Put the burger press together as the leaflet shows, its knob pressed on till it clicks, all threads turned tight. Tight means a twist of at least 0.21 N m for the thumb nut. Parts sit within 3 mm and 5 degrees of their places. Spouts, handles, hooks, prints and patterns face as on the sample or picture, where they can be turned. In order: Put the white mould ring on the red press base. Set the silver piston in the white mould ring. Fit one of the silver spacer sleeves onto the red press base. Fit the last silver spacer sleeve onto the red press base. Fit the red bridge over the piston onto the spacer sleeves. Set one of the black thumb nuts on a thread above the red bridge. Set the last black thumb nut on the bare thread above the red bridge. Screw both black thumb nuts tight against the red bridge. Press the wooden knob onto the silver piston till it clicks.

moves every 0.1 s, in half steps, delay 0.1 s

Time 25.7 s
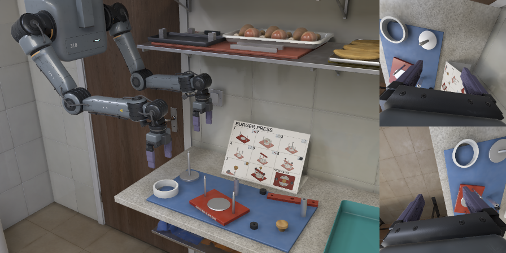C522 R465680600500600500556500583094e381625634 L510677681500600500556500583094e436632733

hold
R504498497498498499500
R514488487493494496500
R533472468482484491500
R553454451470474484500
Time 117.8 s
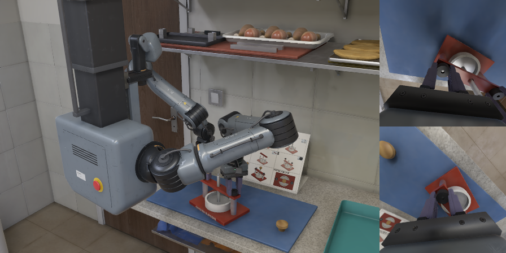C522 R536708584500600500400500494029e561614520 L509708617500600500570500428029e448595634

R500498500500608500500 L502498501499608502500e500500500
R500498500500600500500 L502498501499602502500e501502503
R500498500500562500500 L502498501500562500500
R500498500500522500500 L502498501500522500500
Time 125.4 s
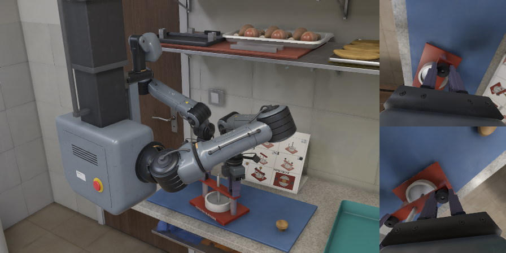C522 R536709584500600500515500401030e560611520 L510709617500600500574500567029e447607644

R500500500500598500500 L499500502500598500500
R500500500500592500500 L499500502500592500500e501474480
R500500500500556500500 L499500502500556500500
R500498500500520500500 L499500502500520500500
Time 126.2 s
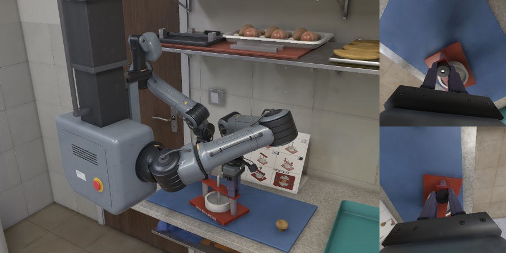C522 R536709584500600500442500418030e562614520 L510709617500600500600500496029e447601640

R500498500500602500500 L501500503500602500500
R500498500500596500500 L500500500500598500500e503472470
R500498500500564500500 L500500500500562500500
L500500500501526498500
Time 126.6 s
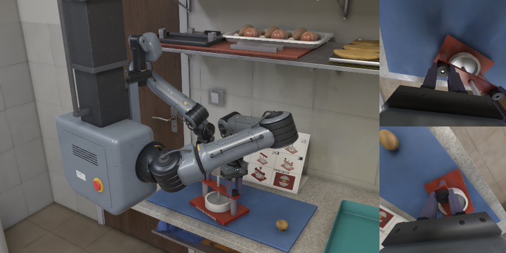C522 R536709584500600500404500472030e562615520 L510709617500600499576500435028e448596635

hold
hold
hold
hold
R500498500500506500517 L500500500500506500519
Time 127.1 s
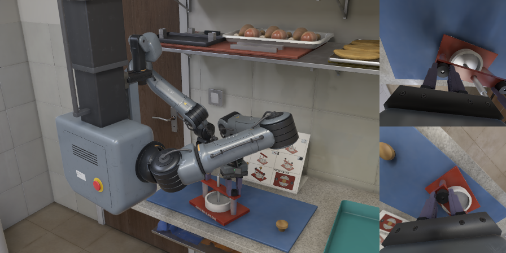C522 R536709584500600500403500476030e562615520 L510709617500600500573500432028e448596635

hold
hold
hold
hold
hold
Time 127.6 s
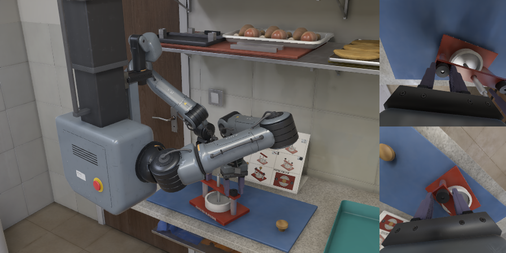C522 R536708584500600500402500478047e562615520 L510709617500600500572500431047e448596635

hold
hold
L500498500
R500498500 L500496500
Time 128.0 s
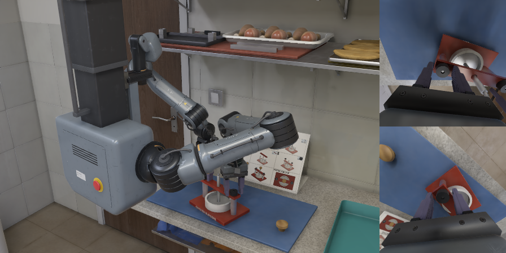C522 R536708584500600500402500478047e562615520 L510709617500600500572500430047e448596635

R501486498 L499486502500498500500
R504466497500502500500e492474489 L496468503500494500500
R521458491500504500517e491468475 L488456510500486500540
R546460477500506500500e492470455 L471454521500474500540
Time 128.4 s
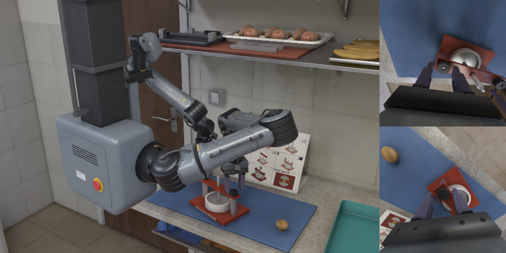C522 R538702583500600500402500480047e561611517 L508702618500600500575500434047e444592636

R571474465500508500500e495480441 L455460533500466500540
R584496456500508500500e500502441 L446472542502464501540
R591516453500508500500e505520444 L443482544502464501540
R591530453500508500500e506526451 L440490545500466500529
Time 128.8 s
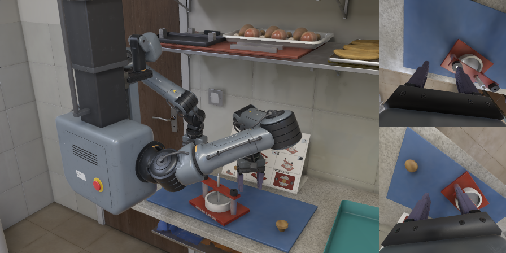C522 R556701574500600500401500486064e561611503 L497696627500600501590500457080e432588643

R587540456500508500500e507536461 L439496547499466502500
R582550457500508500500e508542468 L438500549499464502500
R573560462498508499500 L438500549500464500500
R562568469499506497500 L439504547500464500500e438516544
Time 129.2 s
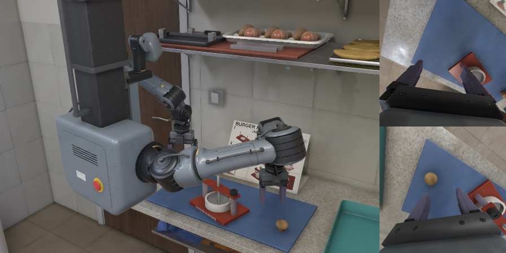C522 R574712564499600500400499492064e562619496 L483695637500600500599500483094e418588652

R542562481501504498500 L442508546500466500500e442526546
R521546491e505528498 L446510542499466502500e445526539
R506526497501502498500 L454512535501466503500e454532535
R501510498 L466514525502470501500e467532528
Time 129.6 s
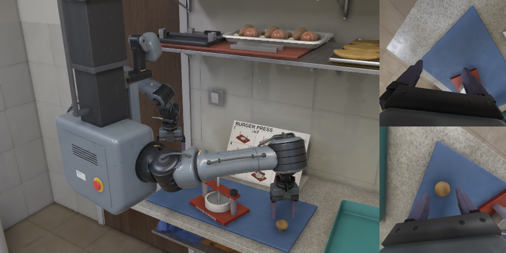C522 R580722562500600500400500494064e564625495 L472697647500600500600500510094e406594661

R500502500 L482510513500480500500
hold
hold
L500500500
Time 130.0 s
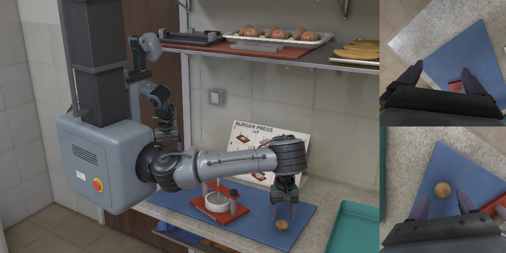C522 R580722562500600500400500494064e564625495 L469699648500600500598500519094e403596663

L500500500
R500506500
R502516501
R502530501e505524507
R499544502e506530506
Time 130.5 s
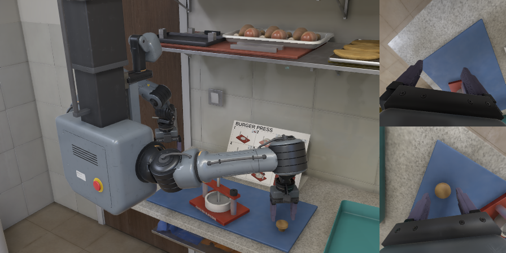C522 R580725562500600500400500494064e564627496 L469699648500600500598500518094e403596663

R497544501500500500468e505528507
R500530500
R501516498
hold
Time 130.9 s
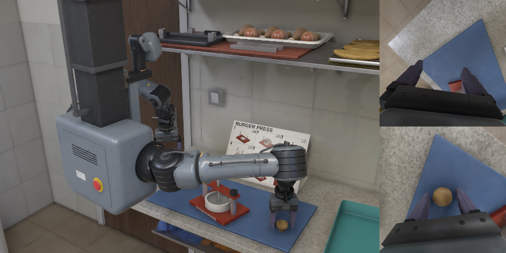C522 R580733562500600500400500494054e565631497 L469699648500600500598500518094e403596663

hold
R499500502
hold
hold
R500500500
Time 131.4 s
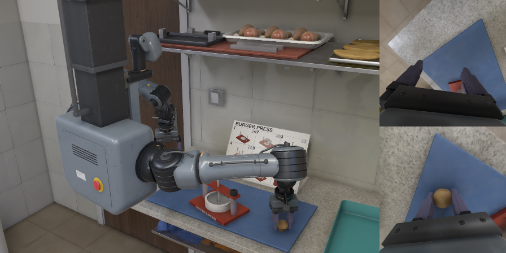C522 R580733562500600500400500494042e565631497 L469699648500600500598500518094e403596663

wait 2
R497486501
R492468507500498500500
R477448517499494502500
R460432529499492502500
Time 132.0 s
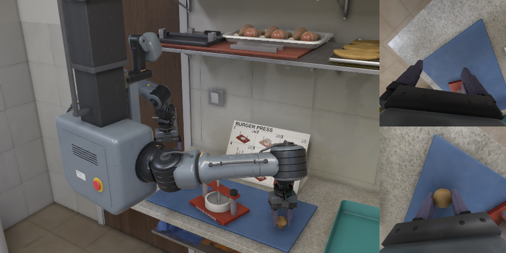C522 R577727564500600500400500492042e565629497 L469699648500600500598500518094e403596663

R444424538500492500500
R437426541498492499500
R433432546499492502500e493450539
R429434548499492502500e489440542
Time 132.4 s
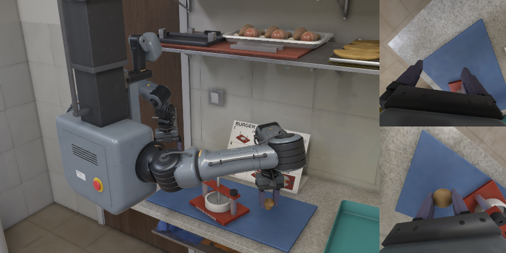C522 R564710573500600500401500486042e564621503 L469699648500600500598500518094e403596663

R429436548500492500500e486446547
R426440549500492500500e480438551
R425440551499492502500e476440553
R425442551499492502500e472440553
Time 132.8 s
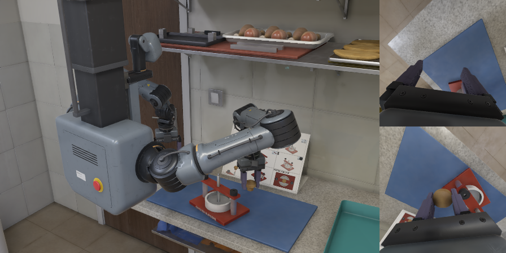C522 R548696584500600500402500480042e559607514 L469699648500600500598500518094e403596663

R424446553500492500500e466440555
R424448553500492500500e466450555
R425454551501490503500e469464554
R429460548501490503500
